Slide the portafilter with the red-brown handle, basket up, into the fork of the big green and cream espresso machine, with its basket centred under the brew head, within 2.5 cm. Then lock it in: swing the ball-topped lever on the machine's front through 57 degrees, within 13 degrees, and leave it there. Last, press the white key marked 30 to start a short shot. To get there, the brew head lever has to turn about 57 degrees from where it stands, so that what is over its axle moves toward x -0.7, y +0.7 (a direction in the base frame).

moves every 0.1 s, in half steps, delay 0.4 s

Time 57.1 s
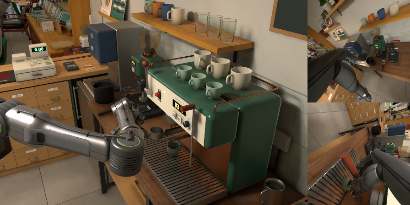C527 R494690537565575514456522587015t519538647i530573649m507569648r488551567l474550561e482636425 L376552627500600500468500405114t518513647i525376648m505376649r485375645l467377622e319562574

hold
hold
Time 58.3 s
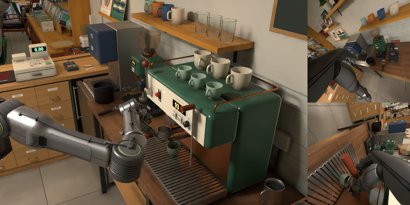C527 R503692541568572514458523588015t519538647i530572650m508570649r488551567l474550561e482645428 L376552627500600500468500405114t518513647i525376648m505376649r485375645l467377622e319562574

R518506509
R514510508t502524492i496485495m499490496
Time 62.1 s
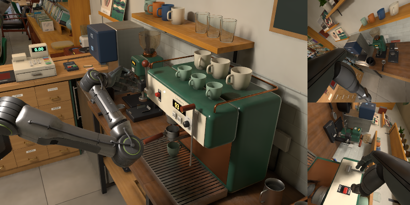C527 R483638563591538516488488598054t518520648i529591650m507592649r488548578l474546570e476669476 L376552627500600500468500405114t518513647i525376648m505376649r485375645l467377622e319562574

R554466525513516490500
R567492510
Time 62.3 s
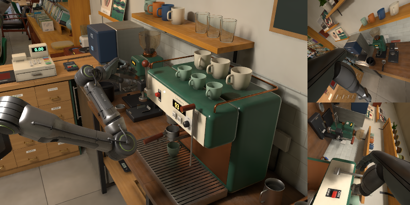C527 R480628568594532513494477597054t518520648i529591650m507592649r488548578l474546570e467675494 L376552627500600500468500405114t518513647i525376648m505376649r485375645l467377622e319562574

R563506502
R553510500
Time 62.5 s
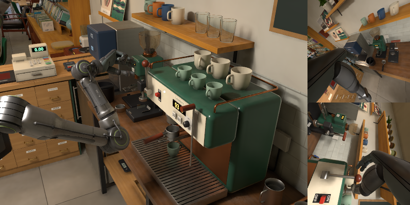C527 R479619572596527508501468595054t518520648i529591650m507592649r488548578l474546570e459677508 L376552627500600500468500405114t518513647i525376648m505376649r485375645l467377622e319562574

R537506500
R519502502
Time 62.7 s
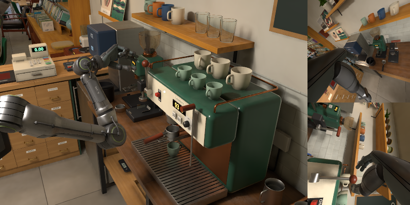C527 R482615575597524503506463593054t518520648i529591650m507592649r488548578l474546570e458677511 L375552627500600500468500405114t518513647i525376648m505376649r485375645l467377622e319562574

hold
R498498499
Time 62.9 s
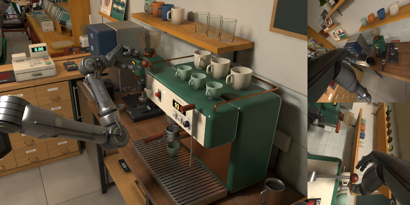C527 R489615575597523502507463592054t518520648i529591650m507592649r488548578l474546570e461676507 L376552627500600500468500405114t518513647i525376648m505376649r485375645l467377622e319562574

Rt500504500i500496500m500497500
Rt500507500i500492500m500494500
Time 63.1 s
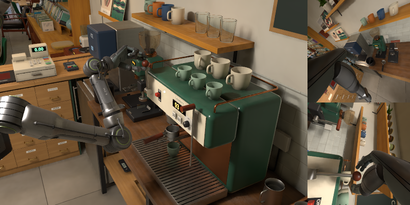C527 R493616575597523502507463593054t518520648i529591650m507592649r488548578l474546570e464675503 L376552626500600500468500405114t518513647i525376648m505376649r485375645l467377622e319562574

Rt500510500i500490500m500491500
Rt500511500i500489500m500490500
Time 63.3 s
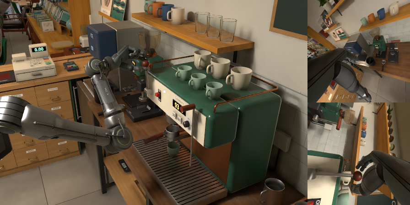C527 R494616576597522502506463593054t518520648i529591650m507592649r488548578l474546570e464674502 L376552627500600500468500405114t518513647i525376648m505376649r485375645l467377622e319562574

Rt500510500i499494500m500489500
Rt500504500i499495500m500495500
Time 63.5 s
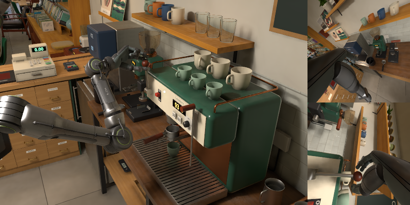C527 R494616576597522502506463593052t518520648i529590650m507591649r488548578l474546570e465674501 L376552627500600500468500405114t518513647i525376648m505376649r485375645l467377622e319562574

Rt500501499i500497499
Rt501511497i499493498m500497498r500500499l501501499
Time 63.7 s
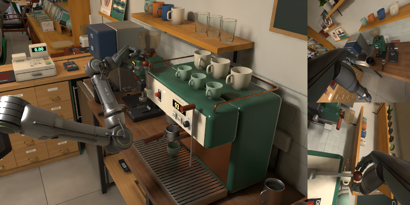C527 R494617576597522502506463593041t518526648i529583650m507586649r488548578l474546570e465674501 L376552627500600500468500405114t518513647i525376648m505376649r485375645l467377622e319562574

Rt502522493i498488496m500492496r500500496l501501497
Rt502527491i498486496m500490496
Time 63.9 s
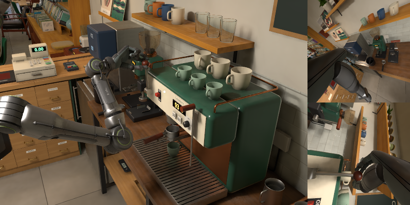C527 R494617576597522502506463593029t518532649i529578650m507579649r488548578l474546570e465674501 L376552627500600500468500405114t518513647i525376648m505376649r485375645l467377622e319562574

Rr500500497l501500497
Ri498486496m500490496r500500497l501501497
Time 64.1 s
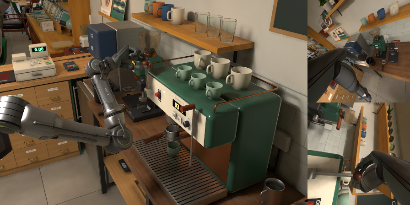C527 R494617576597522502506463593028t518532649i528578650m507578649r488548578l474546570e465674501 L376552627500600500468500405114t518513647i525376648m505376649r485375645l467377622e319562574

Rt502525492r500500497
Rt502524493r500501497l500500497
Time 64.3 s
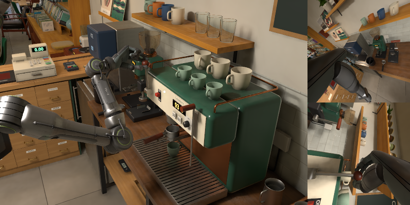C527 R494617576597522502506463593026t518533648i528577649m507577648r488548577l475547569e465674501 L376552627500600500468500405114t518513647i525376648m505376649r485375645l467377622e319562574

Rt502523493i498487496m499491497r500501497l500500497
Rt502522493i498488496m499492497r500501497
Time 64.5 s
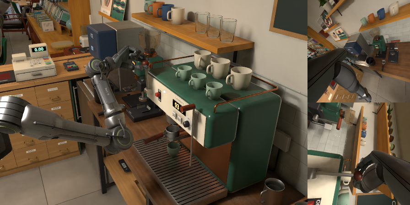C527 R494617575597522502506463593025t518534648i528577649m507577648r488548574l475547567e465674501 L376552627500600500468500405114t518513647i525376648m505376649r485375645l467377622e319562574

R494496498501500498500t502521494r500501497l500501498
R488498496504500495500t502520494i498489497m500493498
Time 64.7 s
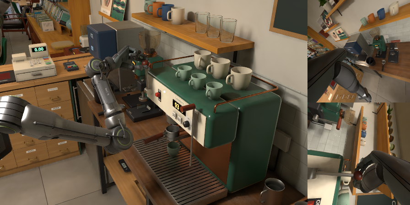C527 R494617575597522502506463593025t518534648i528577649m508577648r488548572l475548565e465674501 L376552627500600500468500405114t518513647i525376648m505376649r485375645l467377622e319562574

R479500492507500488500r499501498l500501499
R468504486510500480500r499501498l500501499
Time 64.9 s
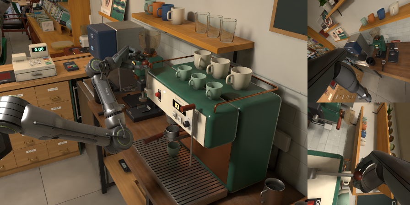C527 R494617576597522502506463593025t518534648i528577649m507576648r488549571l475548563e465674501 L376552627500600500468500405114t518513647i525376648m505376649r485375645l467377622e319562574

R459508482513500472500r499501499
R453512480516500469500
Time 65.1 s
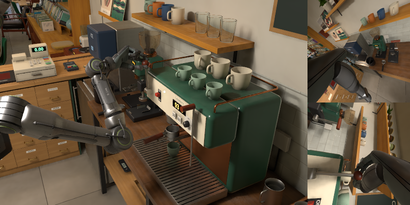C527 R494617576597522502506463592025t518534648i528576649m507576648r488550569l475548562e465674501 L376552627500600500468500405114t518513647i525376648m505376649r485375645l467377622e319562574

R451516478516500465500t502519495i499489497
R452520477516500465500
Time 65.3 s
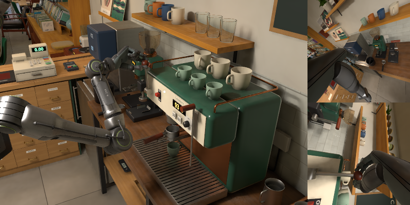C527 R494617575598520503506461592025t518534648i528577649m507577649r488550568l474549561e464676501 L376552627500600500468500405114t518513647i525376648m505376649r485375645l467377622e319562574

R452522477518500463500t502518495m500493497
R454526478518500463500i498490497
